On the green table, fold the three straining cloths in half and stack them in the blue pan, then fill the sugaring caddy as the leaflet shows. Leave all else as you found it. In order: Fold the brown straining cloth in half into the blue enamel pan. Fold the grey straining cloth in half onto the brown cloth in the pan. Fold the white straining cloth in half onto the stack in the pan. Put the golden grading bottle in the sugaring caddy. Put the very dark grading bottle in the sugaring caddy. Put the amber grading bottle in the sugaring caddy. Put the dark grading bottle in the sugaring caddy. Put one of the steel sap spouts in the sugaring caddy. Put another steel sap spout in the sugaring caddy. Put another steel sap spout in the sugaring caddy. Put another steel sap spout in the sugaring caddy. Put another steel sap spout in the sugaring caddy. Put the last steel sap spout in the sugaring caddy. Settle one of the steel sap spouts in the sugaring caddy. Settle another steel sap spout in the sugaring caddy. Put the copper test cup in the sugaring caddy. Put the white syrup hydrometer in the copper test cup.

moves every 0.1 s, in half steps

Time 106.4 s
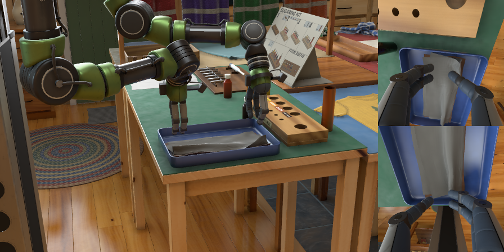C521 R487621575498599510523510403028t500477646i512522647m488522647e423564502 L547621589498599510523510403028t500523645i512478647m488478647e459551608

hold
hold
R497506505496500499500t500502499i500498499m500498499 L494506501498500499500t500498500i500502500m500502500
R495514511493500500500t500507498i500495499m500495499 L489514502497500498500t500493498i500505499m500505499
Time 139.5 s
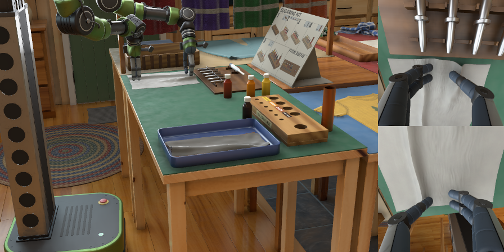C521 R438635766500600499519499402031t500476646i512523647m488523647e400560676 L497635777499600501519501402031t500524646i512476647m488476647e414554773

Ri500501500
R498500499498502499500t500499500m500501500 L499498494t500501500i500499500m500499500
R497502501t500498500i500503500m500502500 L501500491501502498500t500502500i500498500m500498500
R496506502i500502500 L501502488
R496510502498502499500 L502506489
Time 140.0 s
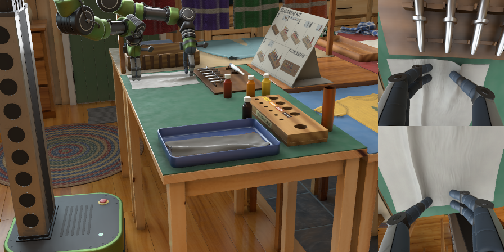C521 R438636766500600498518498402034t500474646i512525647m488525647e400560676 L498636776500600502519502402034t500526646i512475647m488475647e414554773

R497510501 L500508493
R498508499 L499508494
hold
hold
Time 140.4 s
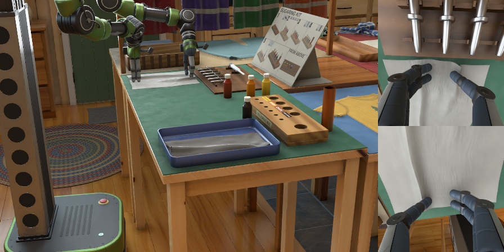C521 R438637766500600497518497402035t500474646i512525647m488525647e400560677 L498637775500600502518502402035t500526646i512474647m488475647e414554772

L498500499
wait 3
R497500498 Lt500501500
hold
L498498499
hold
hold
R499502497 L498502499
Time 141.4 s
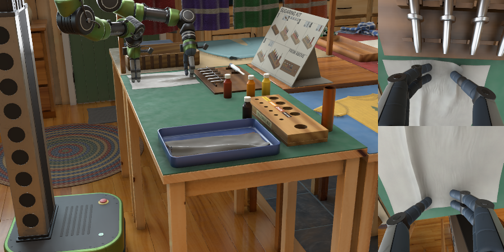C521 R438637766500600498518498402035t500474646i512525647m488525647e400560677 L498637775500600502518502402035t500527646i512474647m488475647e414554772

R499508497 L498506499
R499512497 L498512499
R498516499 L498514499
R499518497 L498516499
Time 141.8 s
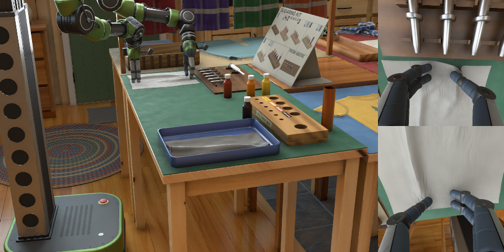C521 R438638766500600498518498402034t500475645i512525647m488526647e400560677 L498638775500600502518501402035t500526645i512474647m488474647e415554773

R501516496 L498516499502500501500m500500499
R501514496t500498501 L498514499
R501512496
Rt500497501 Li500501500
Li500502500
Rm500499500
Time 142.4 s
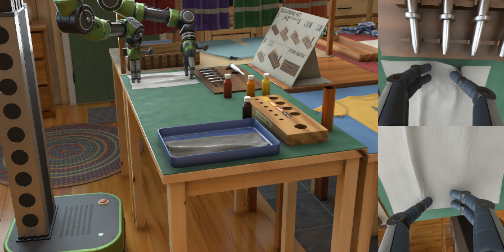C521 R438638766500600499518499402034t500475645i512526647m488526646e400560677 L498638775500600502518502402035t500526645i512473647m488474646e416553773

hold
Rt500496501
hold
Lt500502501
Rt500501500i500497499m500498500 L499512502t500498500i500503499m500502500
Rt500508498i500493498m500493499 Lt500490498i500509498m500508499
Rt500515496i500488497m500488497 Lt500483494i500514496m500513496
Rt500517495i500488497m500486497 Lt500481494i500515496m500514496
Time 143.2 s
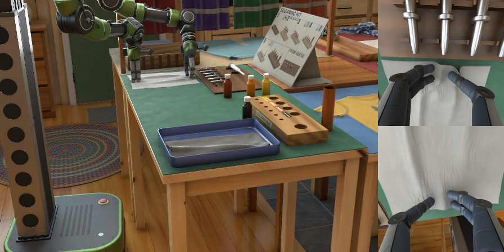C521 R438638766500600498518498402021t500483643i512517645m488524645e400560677 L498639775500600502518502402018t500517642i512482644m488483644e416553773

Rt500512496m500487497 Lm500509497
R499510502t500503500i500497500m500490499 Lt500497500i500504500m500503500
R498508503501500498500t500486505i500512503m500501502 L497508498t500503503i500502502m500500502
R500500500500500500500i500514504m500501503 L500500500t500506504i500500502m500498502
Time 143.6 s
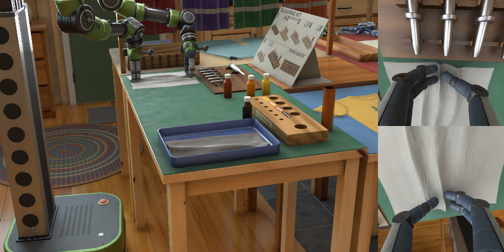C521 R438638766500600497518497402020t500484643i512518645m488524645e401560677 L498639776500600503518502402006t500510641i512485644m488488644e416553773

Ri500514503 Lt500504503i500501502
R499502497t500492502i500511502m500500502 Lt500502501i500501501m500499501
Rt500493502 L498502499t500501501i500501501m500500501
Rt500493502m500501501 Li500501501
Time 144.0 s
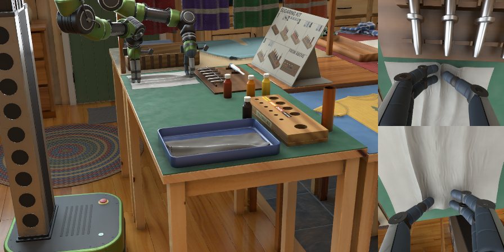C521 R438638766500600496517496402030t500478645i512528647m488523647e400560677 L498639776500600502518502402007t500511642i512487645m488488645e416553773

Rt500493502i500503501
Ri500501501 Lt500502502i500500501m500499501
R498506499t500493501i500499500 Lt500503502i500499501
R498508499t500493501i500499500 Lm500498501
R498510499t500493501i500498500m500502500
Rt500494501m500501500 Lt500504502
Rt500499500i500498499m500498499
Rt500507498i500492498m500493498 Li500499501
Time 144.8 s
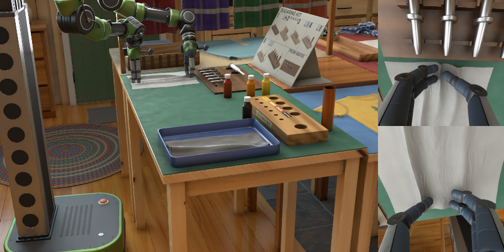C521 R438638766500600497517497402032t500476645i512528647m488522647e400560677 L498638776500600502518502402007t500511643i512486645m488487645e416553773

Rt500514495i500486496m500487496
Rt500521492i500480494m500482494 Lm500498501
R498508499
Rt500507498i500486497m500493498
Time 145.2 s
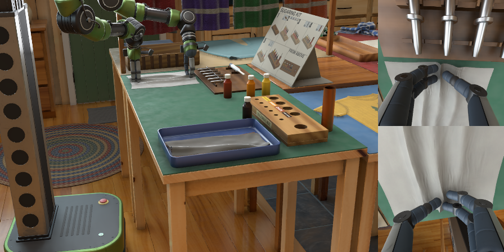C521 R438639765500600496517496402000t500494638i512515643m488507642e400560677 L498638776500600502518502402007t500511644i512486645m488487646e416553773

R499506502t500499502i500495500m500498501
R498506499t500496504i500500502m500500502
R498508499t500494504i500502502m500502502
R498510499t500495503i500503502m500503502
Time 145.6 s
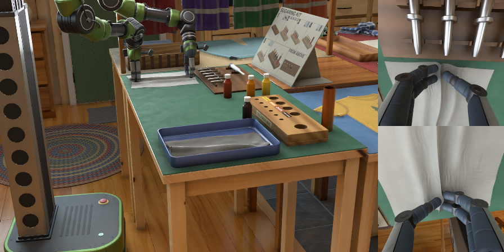C521 R438639766500600497517497402001t500492641i512512643m488508643e401560677 L498638776500600502518502402008t500511644i512486646m488487646e416553773

Rt500495503i500503502m500503502
Rt500494504i500504503m500504503
Rt500493504i500504503
R499510497
R499510497t500492503i500504502m500504502
Rt500491503m500507502
R499508497t500489503i500505502m500509502
hold
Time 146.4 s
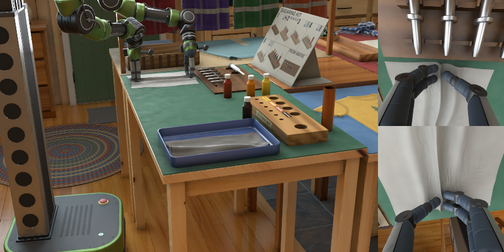C521 R438639766500600497517497402005t500490642i512513644m488511644e401560678 L498638776500600502518502402008t500511644i512486646m488487646e416553773

Rt500488504i500506503m500510503
Rt500487504i500507503m500510503
R498510496t500486504i500508503m500510503
Rt500488504i500506503m500508503
Rt500496502i500502501m500502501
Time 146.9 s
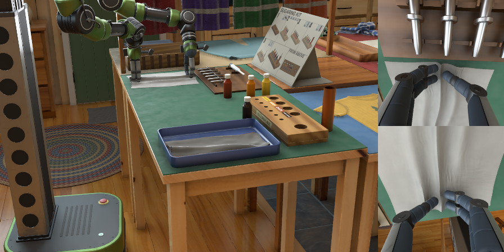C521 R438638766500600497517497402011t500487643i512514645m488515645e401560678 L498638776500600502518502402008t500511644i512486646m488487646e416553773

Rt500502500i500498500m500498500
R498510496t500507498i500495498m500494498
Ri500494498
hold
Rm500495499
Rt500500501i500500501m500497501
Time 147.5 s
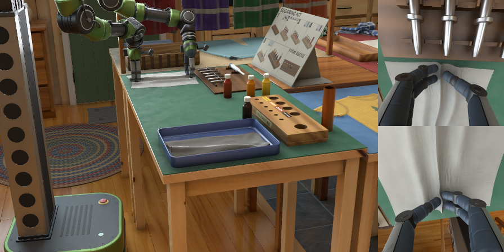C521 R438639766500600497518497402003t500491642i512510644m488513644e401560678 L498638776500600502518502402008t500511644i512486646m488487646e416553773

Rt500498501i500501501m500499501
Rt500497502i500502501m500500501
Rt500496502i500503501m500500501
Ri500503502m500501502
Rt500495503
Rt500494503i500504502
Rt500498501i500501501m500499501
R498508496t500500501i500499500m500497500
R498506496m500498500 Lt500504502m500499501
R497504498t500498501i500500501 Lt500503502
Rt500504499i500496499m500494499 Lt500500501i500501500m500501500
Rt500509496i500492497m500490497 Lt500492497i500507498m500507498
Rt500510496i500491497m500489497 L498504499t500485493i500513495m500513495
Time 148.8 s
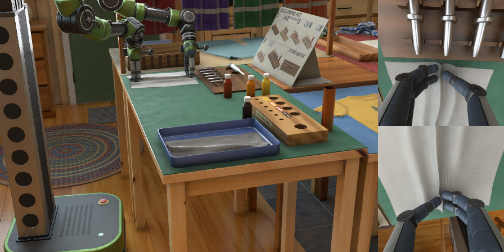C521 R438639766500600497518497402000t500493643i512509645m488511645e400560677 L498638776500600502518502402006t500510644i512487645m488488646e416553773

R498504499i500493497 Li500513495
Rt500505498i500495498m500493498 Lt500491496i500509497
Rt500503499i500496499m500495499 L497504498t500494498i500506498m500507498
Rt500510495i500490496m500489496 Lt500487493i500512495m500513495
Rt500519489i500483492m500482492 Lt500482489i500516492m500517492
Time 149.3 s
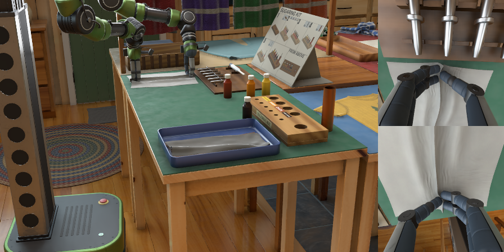C521 R438639766500600496518497402000t500494642i512508645m488510645e400560677 L498639776500600502518502402000t500506642i512491645m488490645e416553773

Rt500519488m500481492 Lt500481489i500517492m500518492
Rt500519488i500483492m500482492
R498504499 L497506498
hold
hold
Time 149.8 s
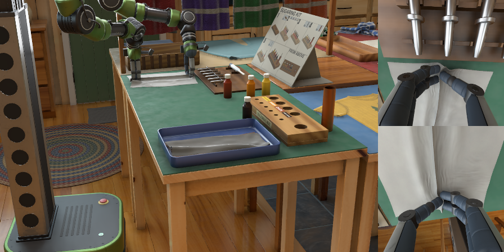C521 R438639766500600497518497402000t500495642i512507644m488508644e401560677 L498639776500600502518502402000t500505642i512491644m488491644e416553773

hold
R497498498 L497496498
R497488498503500499500 L495486497
R497474498504500501500 L495472497
R495460497507500500500 L496458495
